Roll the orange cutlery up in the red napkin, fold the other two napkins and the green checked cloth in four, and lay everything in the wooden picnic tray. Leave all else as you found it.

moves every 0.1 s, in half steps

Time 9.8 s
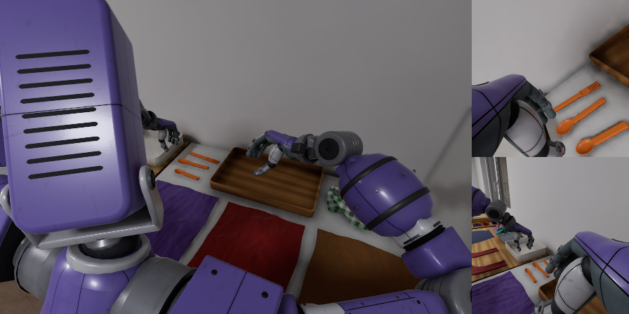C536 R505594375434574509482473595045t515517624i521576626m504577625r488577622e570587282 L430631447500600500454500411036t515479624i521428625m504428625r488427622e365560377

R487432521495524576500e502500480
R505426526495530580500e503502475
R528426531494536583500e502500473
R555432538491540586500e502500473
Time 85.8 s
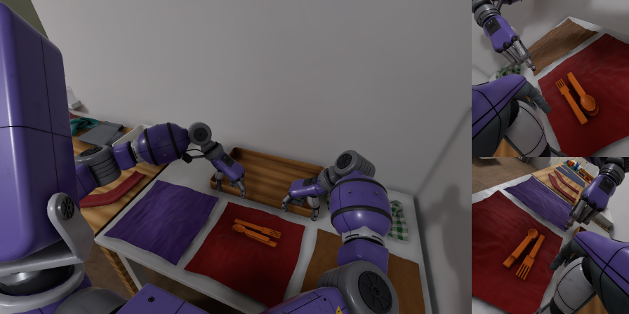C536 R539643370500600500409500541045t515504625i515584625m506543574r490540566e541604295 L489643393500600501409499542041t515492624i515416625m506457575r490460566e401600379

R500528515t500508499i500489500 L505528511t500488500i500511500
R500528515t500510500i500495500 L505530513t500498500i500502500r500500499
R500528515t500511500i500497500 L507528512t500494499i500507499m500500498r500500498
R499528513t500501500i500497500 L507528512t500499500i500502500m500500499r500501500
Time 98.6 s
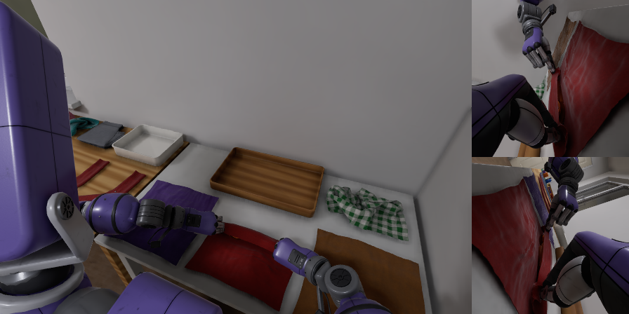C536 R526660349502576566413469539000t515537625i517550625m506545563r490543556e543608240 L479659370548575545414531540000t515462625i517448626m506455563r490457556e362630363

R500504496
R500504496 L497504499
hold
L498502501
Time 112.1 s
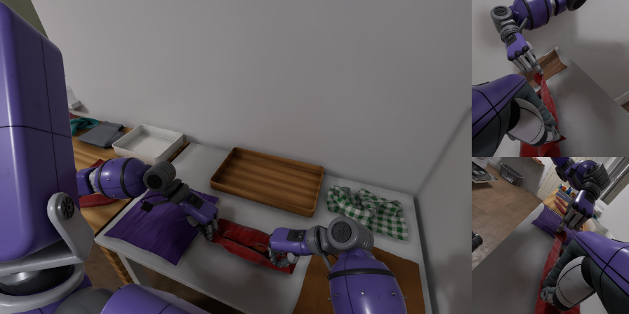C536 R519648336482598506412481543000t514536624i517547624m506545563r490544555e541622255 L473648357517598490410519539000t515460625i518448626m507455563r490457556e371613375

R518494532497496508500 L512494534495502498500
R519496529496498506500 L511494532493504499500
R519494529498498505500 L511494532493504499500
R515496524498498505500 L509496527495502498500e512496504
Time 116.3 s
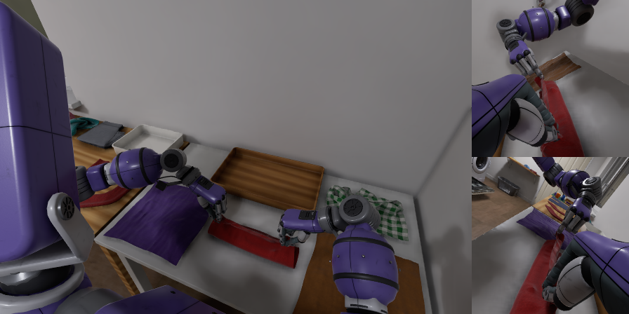C536 R526647349474596504413475542000t513539623i517547624m506545563r490544555e540624273 L478647371519596481412525540000t515460625i518448626m507455563r490457556e378614376

R511508521502506499500 L508508525497498499500
R512508523503506501500 L510508524496498502500
R512506523503506501500 L510508524
R512508523502506499500 L511508526497500499500
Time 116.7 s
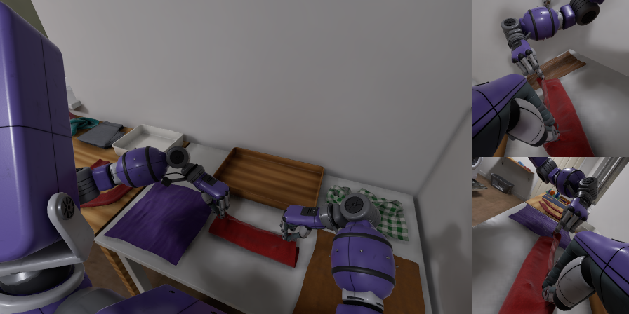C536 R528649354474596506415474546000t513539623i517547624m506545563r490544555e539624276 L481649376519596478411526538000t515460625i518448626m507455563r490457556e381615376

R512508523502506499500 L508508525497498499500
R511508521504506500500 L507510523
R510508520504506500500 L509510522498498501500
R510510518502506499500 L509510520
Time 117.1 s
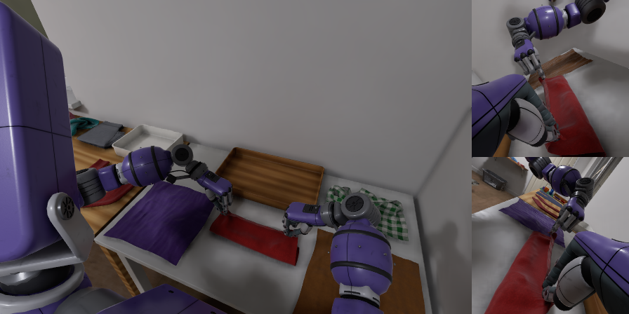C536 R530651358474596509417472548000t513539623i517547624m506545563r490544555e538625279 L483651380520595477411527537000t515460625i518448626m507455563r490457556e385616376

R509510516 L507510517
R508510514500504500500 L506510515498500501500
R507512512502504499500 L505512513
R507512512 L505512513498498501500
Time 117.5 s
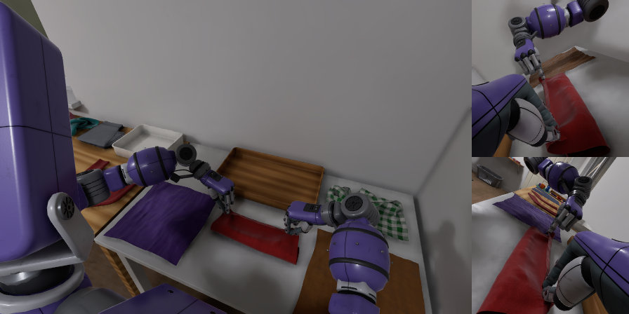C536 R532653362474596511418472551000t513539623i517547624m506545563r490544555e537625282 L484653384519595475411527536000t515460625i518448626m507455563r490457556e389616375

R505512513503502501500 L504512514
R505512513501504502500 L504512514
R506512510500504500500 L505512513500498500500
R506512510502504499500 L505512513
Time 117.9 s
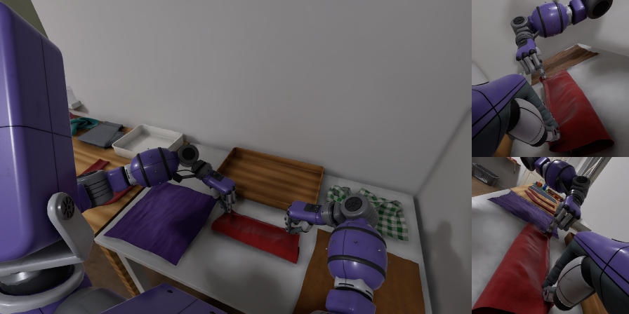C536 R533656365474596512420471552000t513539623i517547624m506545563r490544555e536625284 L486656387520595475410528535000t515460625i518448626m507455563r490457556e391617375

R505512513 L505512513498498501500
R505512513500502500500 L505512513
R506508508500502500500 L505510511
R505506507 L503506507
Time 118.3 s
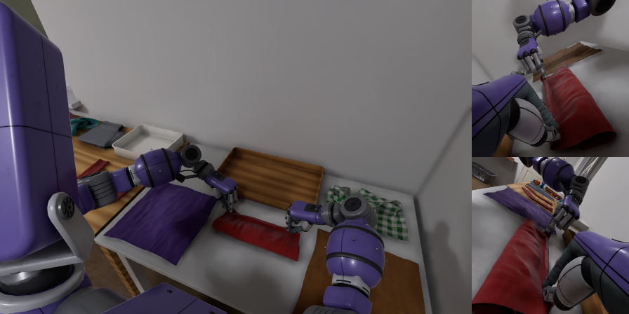C536 R534658367474596513421471554000t513539623i517547624m506545563r490544555e535626286 L487658389519595474410528534000t515460625i518448626m507455563r490457556e394618374

R502504506502502499500 L502504506
R502504504
hold
hold
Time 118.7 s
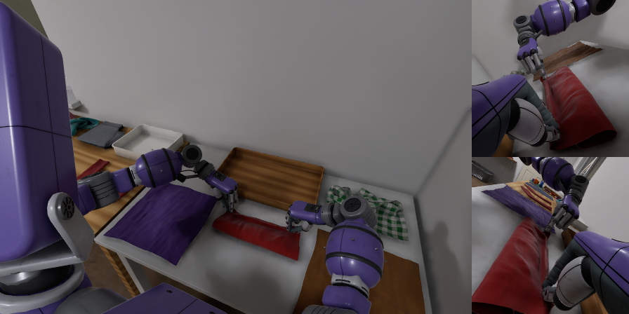C536 R534659368474596514421471554000t513538623i517547624m506545563r490544555e535626287 L487659389519595474410528534000t515460625i518448626m507455563r490457556e395618374

hold
hold
L499502503
R501502502 L501504502
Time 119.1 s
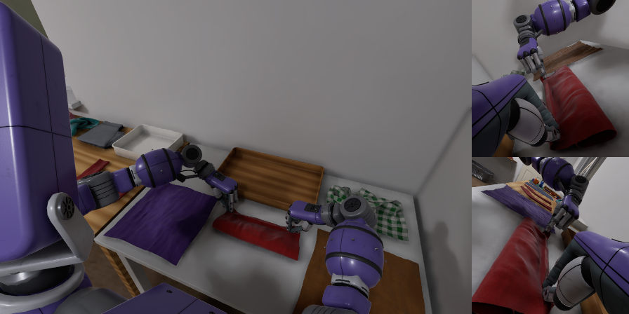C536 R534659368474596514421471554000t513539623i517547624m506545563r490544555e535626287 L487659390519595474410528534000t515460625i518448626m507455563r490457556e395618374

R502506504497500499500 L501506502499500503500
R502508504497500497500 L502506504500500504500e506490504
R502506504498500496500 L502506506502500504500
R503506503498500496500 L502506504502500504500
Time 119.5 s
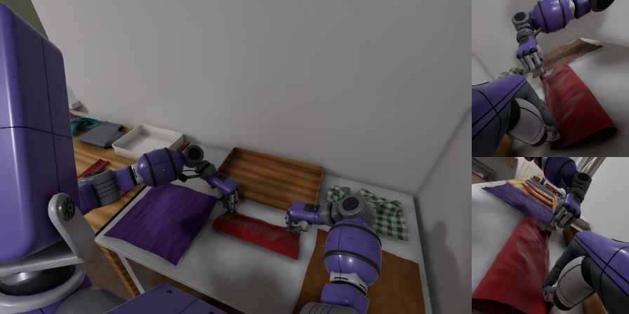C536 R535660369475596513421473554000t513539623i517547624m506545563r490544555e535626288 L487660390517595475410526534000t515460625i518448626m507455563r490457556e397616375

R503504503 L501506502
R501504502
hold
hold
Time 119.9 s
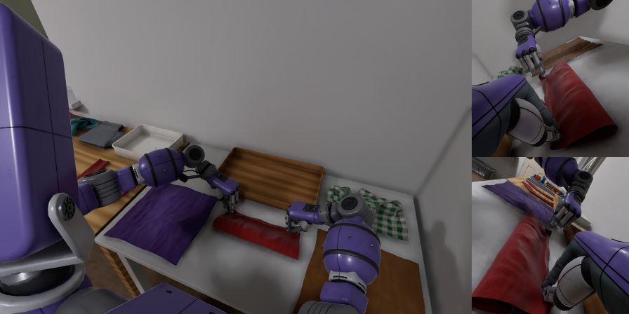C536 R535661369476596512420474554000t513539623i517547624m506545563r490544555e535626289 L487661391516595475409525534000t515460625i518448626m507455563r490457556e398616375

hold
hold
hold
R504500498t504515494i503483492r500499501 L499500503t503477491i503521491
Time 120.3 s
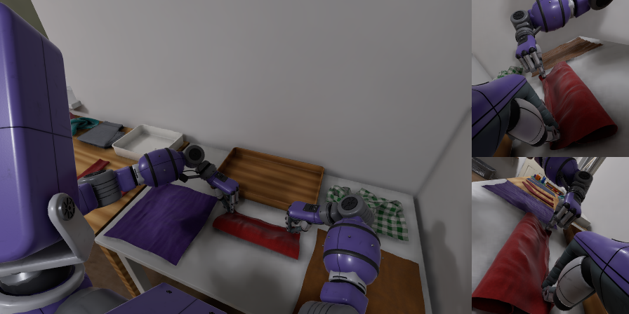C536 R535661369476596512420474554000t513539623i517548624m506545563r490544555e535626289 L487661391516595475409525534000t514460625i518448626m507455563r490457556e398616375

R506500498t503505498i501496498m500499504r500498504 L497500503t502490495i501508496m500501504r500501504
R506498500t502491501i498516502m500500507r500497507 L495500504t501509499i499490500m500501509r500503507
R509498501t502484502i498523501m500499510r500500507 L494500507t501518499i498478500m500500508r500501506
R510500502t501483501i497522499r500499506 L495500509t501520500i498480499m500500506r500501506
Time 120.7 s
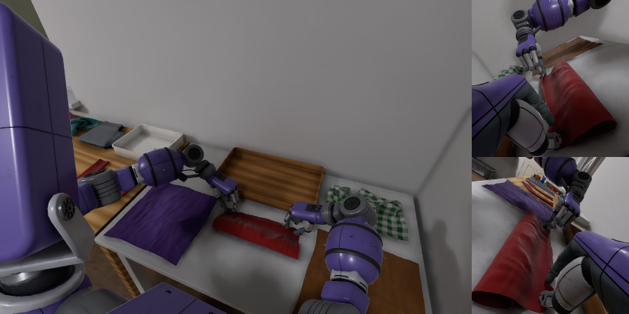C536 R537661369476596512420474555011t515528624i516565626m506544572r490541563e535625289 L486661392516595475409525534012t515471624i516433626m507456571r490459562e397616375

R508500503t500490500i499512499m500500502r500499504 L497500508t500512500i499489499r500500504
R509500505t500497500m500500501 L498500510t500504500m500500502
R509500505i500500501m500500501 L498500512i500501500m500500502
R509500505 L498500512
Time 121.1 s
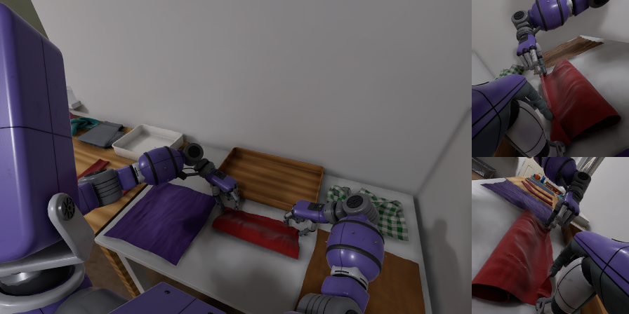C536 R538661370476596512420474554021t515522624i515573625m507543574r490540566e535624291 L486661394516595475409525534022t515479624i515428625m507456574r490459566e398616375

R507500506i500499500 L499500509t500499500
R504500505
Lt500498500
L500500500t501491499i501508499m500500498r500500499
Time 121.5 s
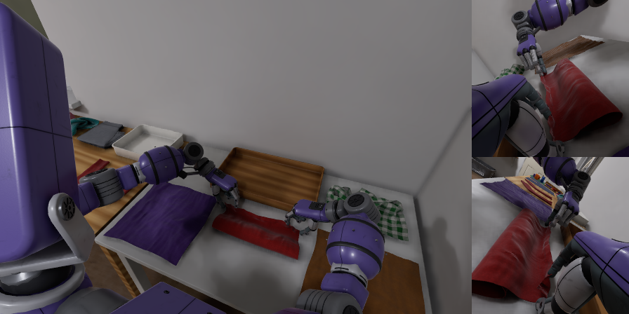C536 R539661371476596512420474555021t515522624i515572625m507543574r490540566e535623293 L486661395516595475409525534020t515477624i515428625m507456574r490459566e399615375

Lt501484497i502516497m500500497r500500497
Lt501483496i502516496m500500497
Lt500492498i500507498m500500497r500500497
Lt499501501i499498501m500500497r500500497
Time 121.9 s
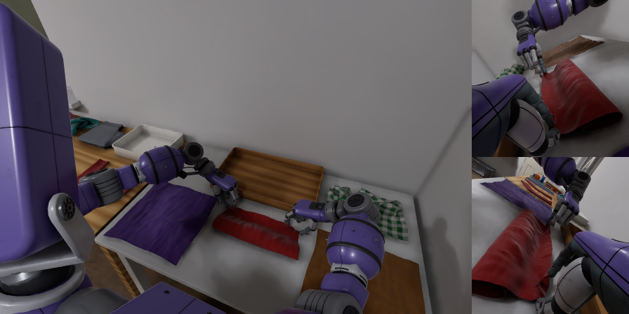C536 R539661371476596512420474555021t515522624i515572625m507543574r490540566e535623293 L486661395516595475409525534000t516461621i517444622m507456570r490459562e399615375

R500498500499500498500 L500498500503500501500t499505502i498495502m500500497
Lt499505502i499495502m500500497r500500497
R501494502498500496500 L499494503503498503500t500508502i499493502m499500500r500500501
R501488502498502494500 L499490503505496502500t500512502i499489502m499500506r500501506
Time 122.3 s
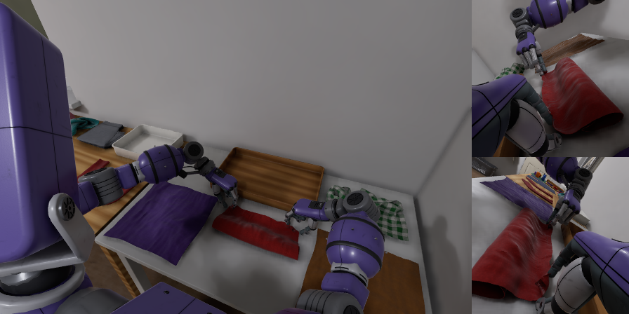C536 R539660371479597511420476555021t515522624i515572625m507543574r490540566e535623293 L486660395515596477409522534008t515469624i516436625m506456568r490459560e399615375

R501484502497502493500 L500484500508496503500t500511501
R501482502496500491500 L500480500509496505500r500500504
R503478501496502491500 L499476503509494507500i500498500
R504476498498504490500 L494476502509490507500t500501500
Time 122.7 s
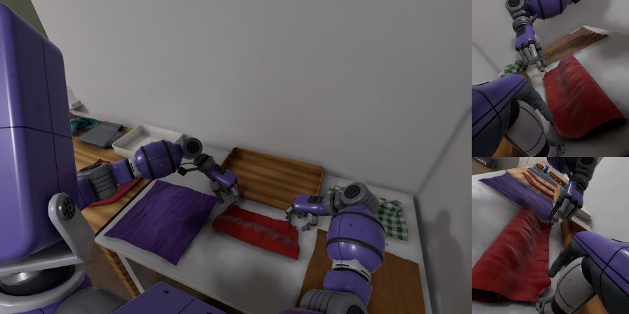C536 R540656371485599509419483557021t515522624i515572625m507543574r490540566e536621292 L485656396512598484406517531021t515478624i515429625m506456574r490460566e396612377

R506474493496508491500 L488476498509484507500
R506470489494510492500 L482474499508480508500
R507468486495514493500 L480472498508474508500
R508466484495518493500e518488466 L475472497507468506500e447468509
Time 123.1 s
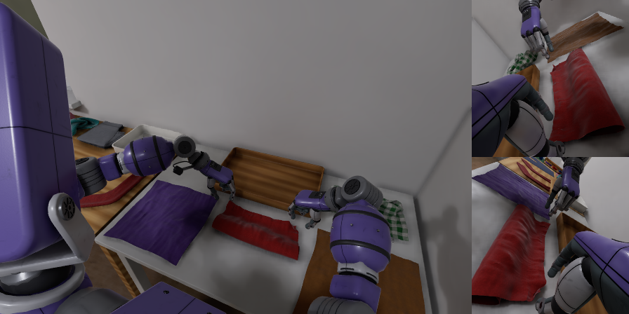C536 R542649368492599506424490564021t515522624i515572625m507543574r490540566e538620288 L482650396509599493402510515021t515479624i515428625m506456574r490460566e387608379

R509466479495520493500 L472470495505466507500
R510466478496520495500 L470470495503466507500
R510466478494520496500 L472470496504466509500
R509466481494518496500 L474470496503468507500
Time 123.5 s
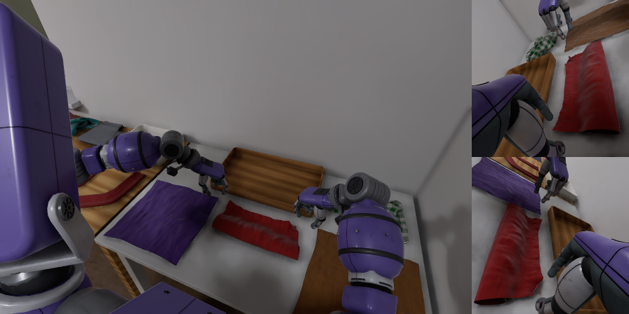C536 R544642364497600503434496575021t515522624i515572625m507543574r490540566e542617281 L475644395504600498401504491021t515479624i515428625m506456574r490460566e377601380

R510470483496516495500 L477474497503470507500
R507476486496514495500 L480480498502476506500
R505482491497510497500 L487484499502482506500
R504488494497506499500 L491490499500490504500
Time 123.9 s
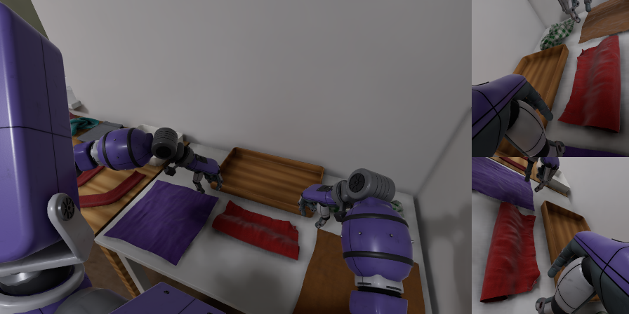C536 R546637361500600500441500581021t515522624i515572625m507543574r490540566e544614277 L471640395500600500403501475021t515479624i515428625m506456574r490460566e373597380

L496496500499496503500
L497498499500498500500
L500500500
R500500500
hold
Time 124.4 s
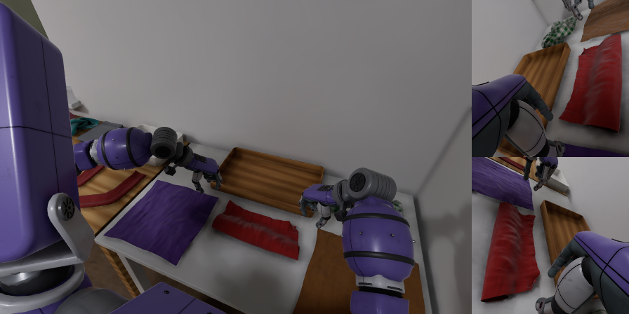C536 R546637361500600500442500581021t515522624i515572625m507543574r490540566e544614277 L471639395500600500404500473021t515479624i515428625m506456574r490460566e373597380

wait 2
Rt500495501i500507502m499500507r500500502
Rt500484502i502518502m498506526r500497517
Rt500473500i502524500m497531545r498517545
Rt500473497i505524497m495555540r497550552
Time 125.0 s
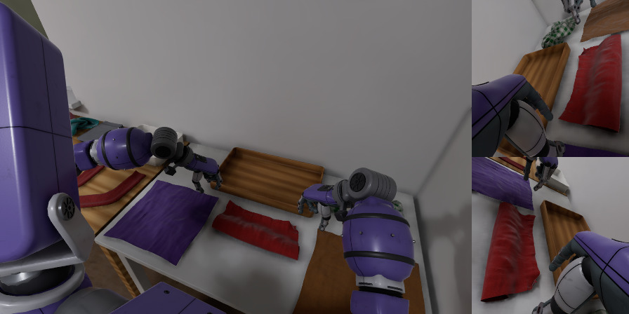C536 R546637361500600500442500581049t515506626i517590627m504551603r490539588e544614277 L471639395500600500404500473021t515479624i515428625m506456574r490460566e373597380

Rt500482497i505516497m498553522r495561535
Rt500491498m502528505r500544510
Rm502514500r501523499
Ri500501500r501511498
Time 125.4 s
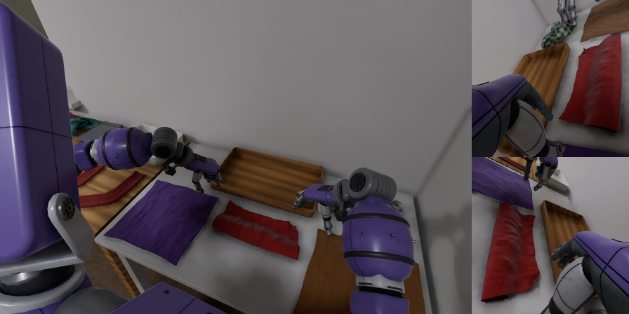C536 R546637361500600500442500581096t515488623i521605624m503602625r487601623e544614277 L471639395500600500404500473021t515479624i515428625m506456574r490460566e373597380

R498500501500502500500t500503501i500492501m501496500r500499499
R496500500500504500500t500509501m501490500r500490499 L496498502
R490502502500508500500t500511501i500493501m500490500 L493498503
R482504503500514500500t500506500i500496500r500496500 L489496505
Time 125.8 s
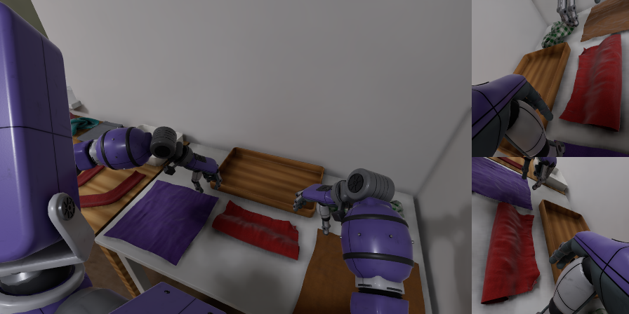C536 R545637361500600500444500583085t515496624i521597625m504596625r488596622e544614276 L470639395500600500404500473021t515479624i515428625m506456574r490460566e373597380

R473504503500520500500t500501500i500499500m500499500r500499500 L483494507
R467506503500526500500t500507501i500494500m500497500 L476490510
R461506505500532500500t500501500i500499500m500499500 L472488512
R457506505500534500500 L470490512
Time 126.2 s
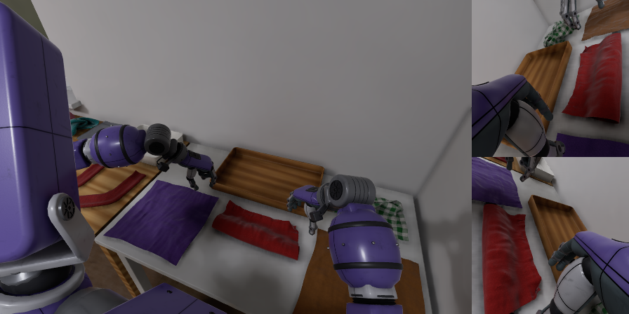C536 R538638362500600500461500592076t515502625i521592626m504593625r488595622e544616273 L465637397500600500404500473021t515479624i515428625m506456574r490460566e369596380

R455508506500534500500m500501500 L469490515
R455508506500534500500t500499500 L471490514
R455508506501534502500 L470490512
R455506506501534502500 L470490512e474488494
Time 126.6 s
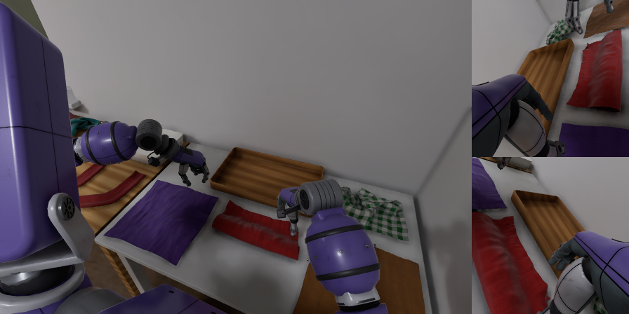C536 R528640363500600500486500599080t515499624i521594626m504594625r488595622e543619271 L459635400500600500404500473021t515479624i515428625m506456574r490460566e363595378

R455508506500534500500 L470490512
R457508507500534500500 L471490514
R457510507500532500500 L471490514
R461510505500528500500 L473490513
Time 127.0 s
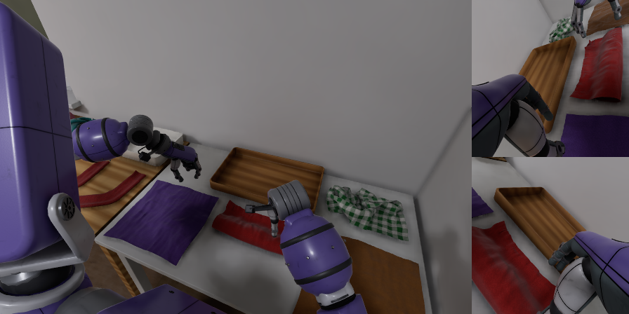C536 R519641364500600500511500599080t515499625i521594626m504594625r488595622e540623276 L453633403500600500404500473021t515479624i515428625m506456574r490460566e358593377

R465514504500526500500 L474492511
R469518504500522500500 L476492510
R472522505500518500500 L478494509
R474524505500514500500 L479494511
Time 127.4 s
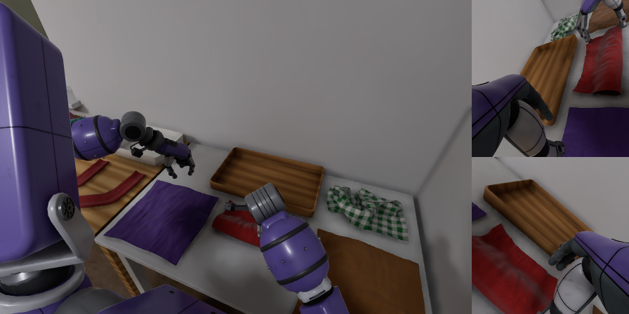C536 R512645366500600500528500596080t515499625i521594626m504594625r488595622e536628280 L447631405500600500404500473021t515479624i515428625m506456574r490460566e355593376

R477524503502512499500 L480494509
R477526503502514499500 L482494508
R479524502500512500500 L482496508
R482520503500510500500 L484496509
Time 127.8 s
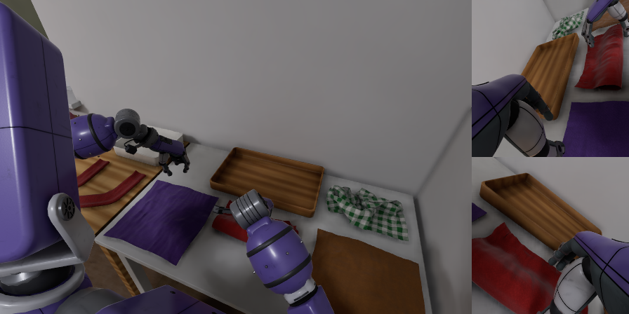C536 R507651366500600501537499593080t515499625i521594626m504594625r488595622e532632283 L443630407500600500404500473021t515479624i515428625m506456574r490460566e352592374

R487514501502508499500 L487496505
R490510502500506500500 L491498504
R494506500
R498504501
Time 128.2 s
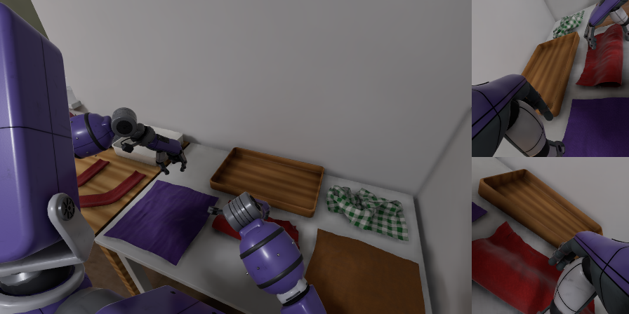C536 R505653367501600501542499591080t515499625i521594626m504594625r488595622e530634284 L441629408500600500404500473021t515479624i515428625m506456574r490460566e351592374

hold
hold
R500502500
R500506500
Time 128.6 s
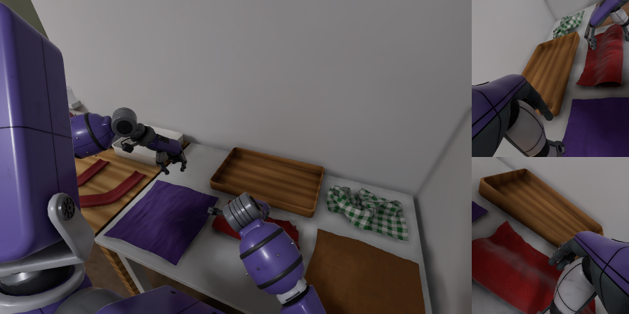C536 R505653367500600501541499591080t515499625i521594626m504594625r488595622e530634284 L441629408500600500404500473021t515479624i515428625m506456574r490460566e351592374

R500512500502500499500
R500516500
R500518500e502500490
R500520500
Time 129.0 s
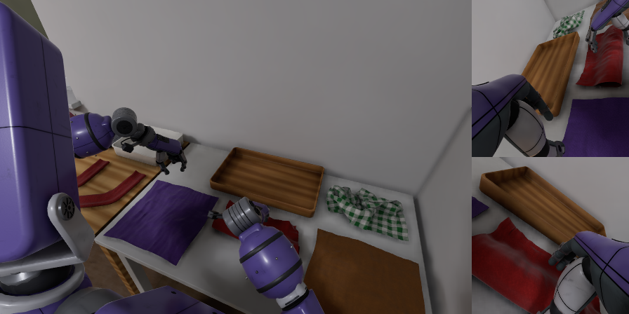C536 R505657367501600502541498591080t515499625i521594626m504594625r488595622e530635282 L441629408500600500404500473021t515479624i515428625m506456574r490460566e351592374

R503518501
R501516502
R500514500
R500512500
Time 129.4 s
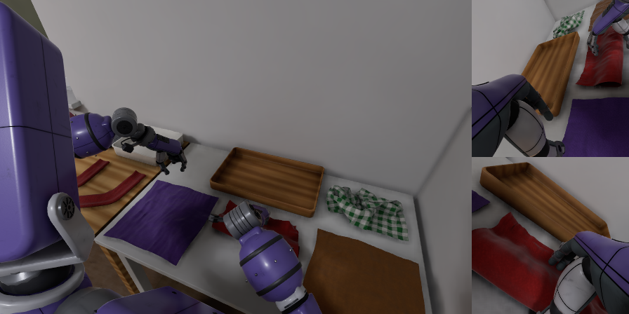C536 R505660367501600502541498591080t515499625i521594626m504594625r488595622e530636281 L441629408500600500404500473021t515479624i515428625m506456574r490460566e351592374

R500510500
R500510500
R500510500
R500510500
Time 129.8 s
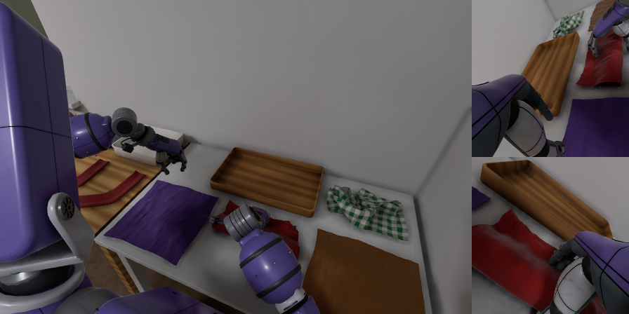C536 R505662367501600502541498591080t515499625i521594626m504594625r488595622e529636280 L441629408500600500404500473021t515479624i515428625m506456574r490460566e351592374

hold
R500504500
hold
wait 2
Rt500504500i500496500m500495500r500495500
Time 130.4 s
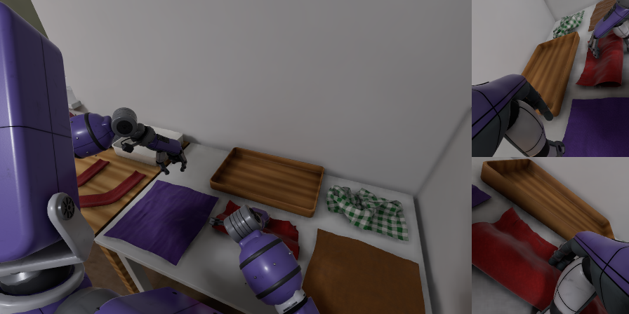C536 R505663367501600502541498591080t515499625i521594626m504594625r488595622e529637280 L441629408500600500404500473021t515479624i515428625m506456574r490460566e351592374

hold
Rt500504500i500496500m500495500r500495500
Rt500504500i500496500m500495500r500495500
Rt500504500i500496500m500495500r500495500
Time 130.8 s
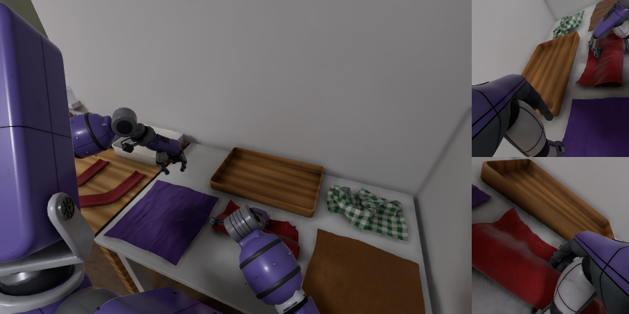C536 R505663367501600502541498591069t515504625i521589626m504588625r488588622e529637280 L441629408500600500404500473021t515479624i515428625m506456574r490460566e351592374

Rt500504500i500496500m500495500r500495500
Rt500504500i500495500m500495500r500495500
Rt500504500i500495500m500495500r500495500
Rt500504500i500495500m500495500r500495500
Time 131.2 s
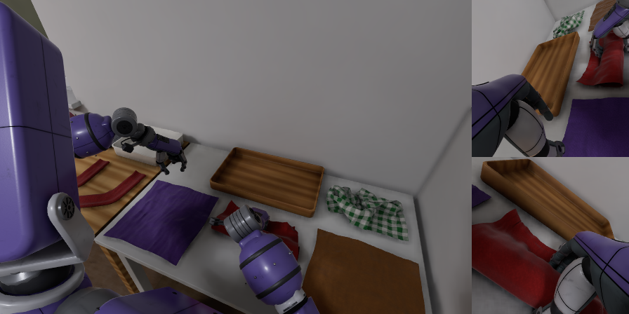C536 R505663367501600502541498591058t515509625i521583626m504581625r488582622e529637280 L441629408500600500404500473021t515479624i515428625m506456574r490460566e351592374

Rt500504500i500495500m500495500r500495500
Rt500504500i500495500m500495500r500495500
Rt500504500i500495500m500495500r500495500
Rt500504500i500495500m500495500r500495500
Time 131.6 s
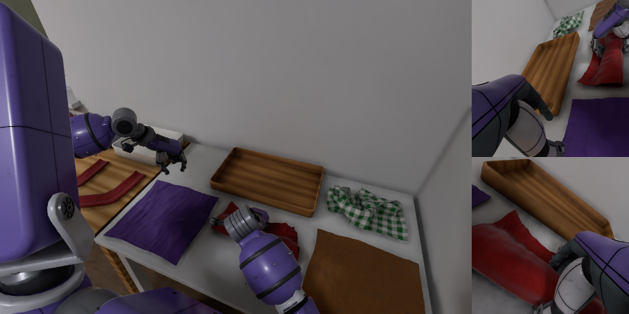C536 R505663367501600502541498591048t515513625i521577626m504575626r488575622e529637280 L441629408500600500404500473021t515479624i515428625m506456574r490460566e351592374

Rt500504500i500495500m500494500r500495500
Rt500505500i500494500m500494500r500495500
Rt500505500i500494500m500494500r500495500
Rt500505500i500494500m500494500r500495500
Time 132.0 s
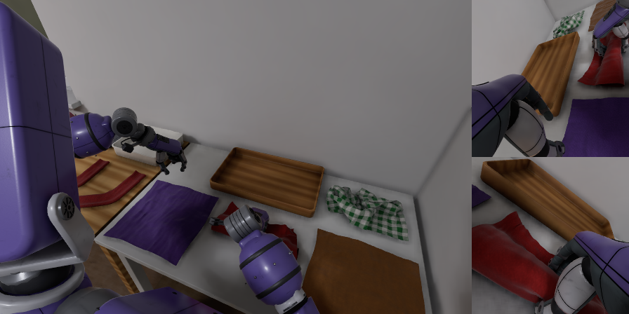C536 R505663367501600502541498591037t515518625i521570626m504569626r488569622e529637280 L441629408500600500404500473021t515479624i515428625m506456574r490460566e351592374

Rt500506500i500494500m500494500r500495500
Rt500506500i500494500m500494500r500495500
Rt500507499i500493499m500493499r500495500
Rt500508499i500492499m500493499r500495500
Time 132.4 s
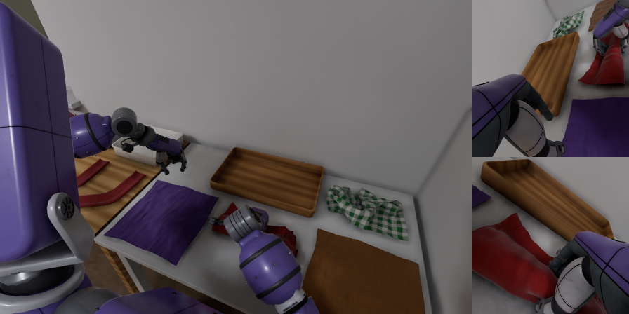C536 R505663367501600502541498591030t515520625i521566626m504564626r488563622e529637280 L441629408500600500404500473021t515479624i515428625m506456574r490460566e351592374

Rt500503499i500492499m500493499r500495500
Ri500498499m500492499r500495500
Rm500494500r500495500
Rm500494499r500495500
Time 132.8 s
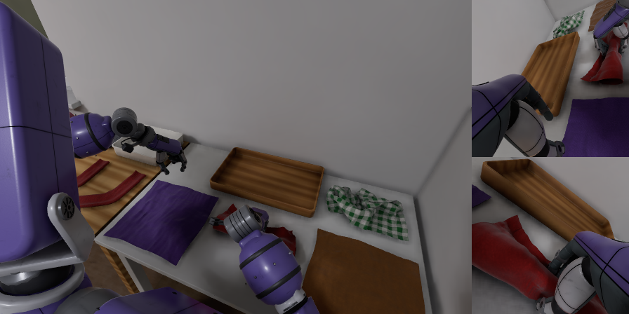C536 R505663367501600502541498591022t515522624i521561625m504556626r488557622e529637280 L441629408500600500404500473021t515479624i515428625m506456574r490460566e351592374

Rm500493499r500495500
Rm500493499r500495500
Ri500501500m500494499r500494500
Rt500507500i500499500m501498499r500500499
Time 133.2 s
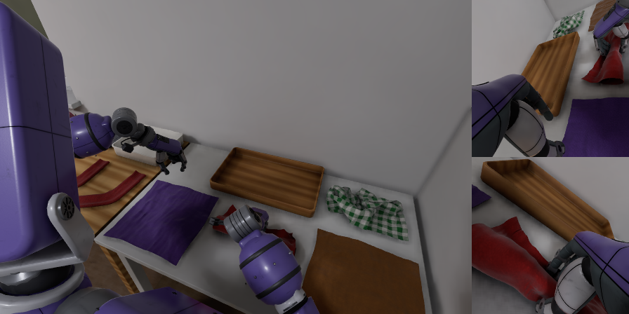C536 R505663367501600502541498591022t515520624i521563625m503551626r488550622e529637280 L441629408500600500404500473021t515479624i515428625m506456574r490460566e351592374

Rt501513498i499496499m501497498
Rt501518497i499493498m501496497r500501500
Rt501517496i500493498m500493496
Rt499513497i500496499m500493497
